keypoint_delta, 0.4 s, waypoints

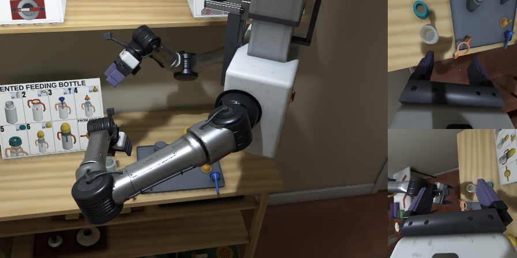R -237 800 1159, -66 62 -43, -23 37 90, 94. L -214 1010 1037, 16 89 43, 98 -9 -17, 72. Base. Camera 1253, 3 66 75, 100 -5 0

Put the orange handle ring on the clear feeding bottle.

R500501500 L571634502511492501522477540
